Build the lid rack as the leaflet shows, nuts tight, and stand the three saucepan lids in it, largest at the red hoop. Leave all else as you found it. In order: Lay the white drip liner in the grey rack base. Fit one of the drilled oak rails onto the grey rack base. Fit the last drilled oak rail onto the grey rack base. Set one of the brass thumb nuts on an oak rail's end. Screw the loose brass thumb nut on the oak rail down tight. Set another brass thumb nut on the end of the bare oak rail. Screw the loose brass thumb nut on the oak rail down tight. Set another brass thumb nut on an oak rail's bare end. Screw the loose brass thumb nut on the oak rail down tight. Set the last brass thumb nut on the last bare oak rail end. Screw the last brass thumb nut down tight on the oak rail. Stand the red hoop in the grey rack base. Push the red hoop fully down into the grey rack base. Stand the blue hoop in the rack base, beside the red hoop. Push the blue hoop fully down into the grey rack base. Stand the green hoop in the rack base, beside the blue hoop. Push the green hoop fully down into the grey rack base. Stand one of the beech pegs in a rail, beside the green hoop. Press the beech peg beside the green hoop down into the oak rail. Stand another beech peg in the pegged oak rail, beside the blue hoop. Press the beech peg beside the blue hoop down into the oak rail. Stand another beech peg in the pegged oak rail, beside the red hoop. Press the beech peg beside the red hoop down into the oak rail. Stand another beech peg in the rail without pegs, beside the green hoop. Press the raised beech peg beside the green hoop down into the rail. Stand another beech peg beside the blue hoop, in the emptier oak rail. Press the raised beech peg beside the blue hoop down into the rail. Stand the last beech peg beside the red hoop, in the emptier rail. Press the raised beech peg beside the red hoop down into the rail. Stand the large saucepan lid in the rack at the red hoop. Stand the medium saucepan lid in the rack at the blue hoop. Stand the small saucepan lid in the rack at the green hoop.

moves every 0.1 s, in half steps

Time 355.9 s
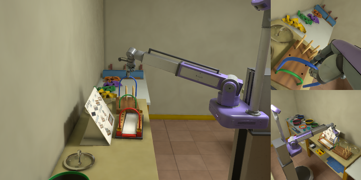C517 R488627744499600500496500600006t515537622i524558622m507558623r492528566l483531557e516582710

R514526363498506498500r500500497
R514538361500506498500
R514540363500506500500
R514540363
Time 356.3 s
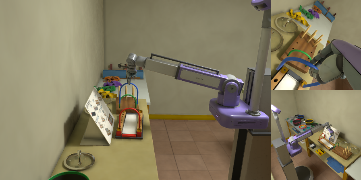C517 R490634716499600501500499600006t515537622i524558622m507558623r492528564l483531557e519588686

R514540363498504500500
R514540363498506500500
R514538367498506498500
R515538371498504498500
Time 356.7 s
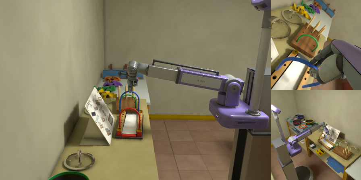C517 R493642689500600501503499600006t515537622i524558622m507558623r492528564l483531557e521595663

R512542395498504500500
R507546433
R504540472
R501522492
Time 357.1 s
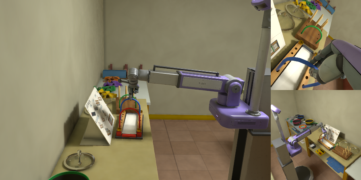C517 R494650677499600500504500600006t515537622i524558622m507558623r492528564l483531557e522602650

hold
hold
Rt502514494i499494498m498490495
hold
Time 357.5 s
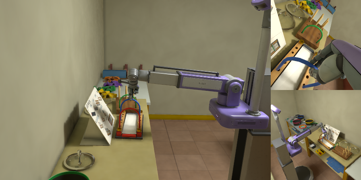C517 R494651677499600500504500600006t516537622i524559622m507558623r492528564l483531557e522603650

hold
R502498504
R502498506
hold
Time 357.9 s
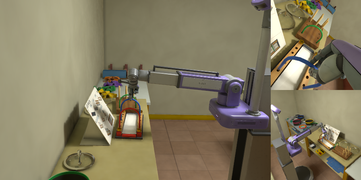C517 R494651677499600500504500600006t516537622i524559622m506557623r492528564l483531557e522603651

hold
hold
R502500500502494498500t500514495m500491496
R502504498504488498500
R504506498506486500500
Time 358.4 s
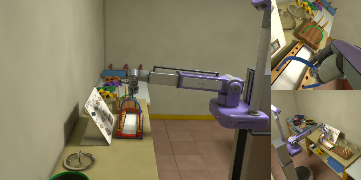C517 R494651677500600501501499600006t516537622i524559622m507557623r492528564l483531557e523603650

R504506498504488500500
R502504500502492500500
R502504502
R502504504
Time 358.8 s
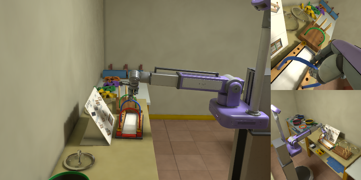C517 R494653677501600503495497600006t516537622i524559622m507557623r492528564l483531557e524605649

R502502504
R502502504
R502502502
R502504502
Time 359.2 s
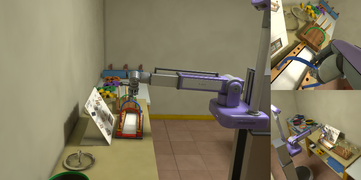C517 R494654677500600503495497600006t516537622i524559622m507557623r492528564l483531557e525606650

R502504502
R504504502
R504506502
hold
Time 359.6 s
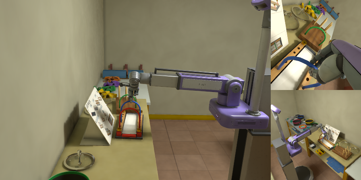C517 R494655677500600503495497600006t516537622i524559622m507557623r492528564l483531557e525607650

hold
hold
Rt500507498i499497500m499495498r500500499l501500500
Rt501500500i500501500m500499500r500500499l501500500
Rt500499500m500501500r499500500l500500501
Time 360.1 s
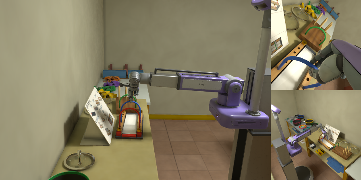C517 R494655677500600503495497600007t516537622i524559622m506558623r492528564l483531556e525607650

Rr499500500l500500501
Rt499500500i500501500m500501500r500500499
Rt500499500i500503500m500501500r500500499
Rt500498500i500503500m500502500
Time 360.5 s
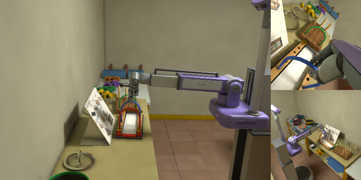C517 R495655677500600503495497600010t516535622i524561623m507559623r492528565l483531557e525607650

Ri500501499
Rt500497500i500501500m500503500r500500503l500500503
Ri500502500l500500505
R500486502498500500500t499499500r499502509l500501510
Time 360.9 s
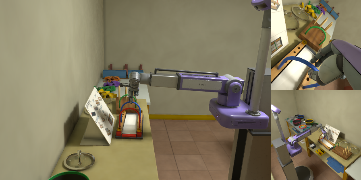C517 R495655677500600503495497600015t516532622i524563622m507562623r492528567l483531559e525607650

R500466502496500500500l500501506
R500460502494500500500i500499501r500501505
Rr500501503l500501502
Rr500501503l500501503
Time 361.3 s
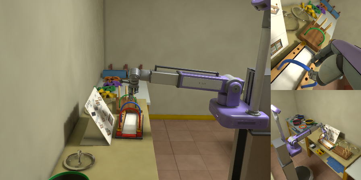C517 R494650677500600500495500600016t515532622i524564623m507563623r492530575l482532565e524602651

Rl500501505
Rr500501502
Rl500500503
Rt500504499i500496499m500496499
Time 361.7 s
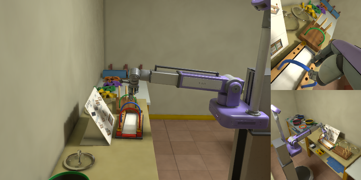C517 R494650677500600500495500600016t515532622i524563623m507563623r492532578l482532570e524602651

Rt500506500i500494499m500494500
Ri500496499m500494500
Rt500504500i500499500m500495500
Rt500505500i500498500m500494500
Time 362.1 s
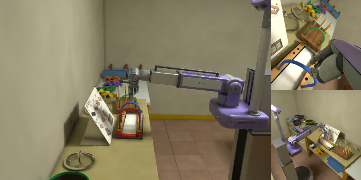C517 R494650677500600500495500600005t515538622i524558622m507556623r492532579l482532570e524602651

Rt500505500i500495499
R502500500t500505500
R502510500t500502499
R502520502t500507497i499497499m499495498r500499498l500500499
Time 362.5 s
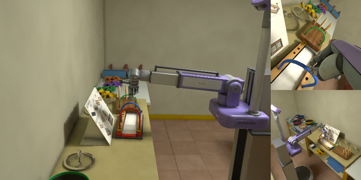C517 R494651677500600500495500600000t516542622i524554621m507552624r492532579l482532570e524603651

R502526502t502517492i498493497m498490495r500499496l501499497
R502528502t503522489i497490496m498488493l501499496
R502528502t501512495i499495499m500494497r500499496l502500496
R502528502t500502499i500499500m501498499r500499496l502500496
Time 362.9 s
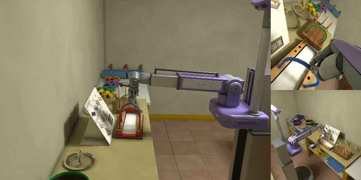C517 R494656677500600500495500600000t515545621i523552620m505549622r492531575l483531566e525607651

R500534502t501505498i500498499m500496499r500499496l501499496
R498530500r500499496
R498520500r500500497l499500500
Rr500500499l500501502
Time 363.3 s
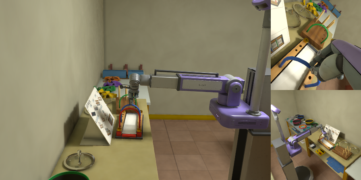C517 R495659677500600501495499600000t515543621i524552620m506552624r492530571l483531563e524610651

Rl500501503
Rr500500501
Rt501507498
R498498502t501503499i500501501m500497498r500500501l500500502
R498474504t501494500i501508502m501506499r499501503l500500504
R496458530t500487500i500512502m501513499l500500504
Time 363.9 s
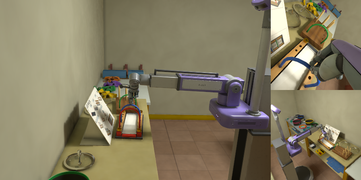C517 R494657677501600500495500600000t515543621i524555621m506552623r492530574l483531566e524609651

R495456567t500485501i500512502m500515500r500501503l500500504
R492474605500498500500m500509500r500501502l500501502
R489488629l500501502
R488498643
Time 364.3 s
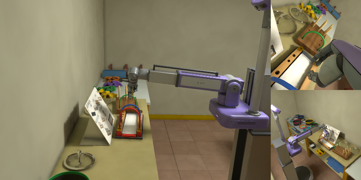C517 R492652695501600500494500600022t515529622i524566623m506566623r491531578l482532569e523604666

R489502647500498502500l500501502
R489502645
R489502645
R488502643502498500500
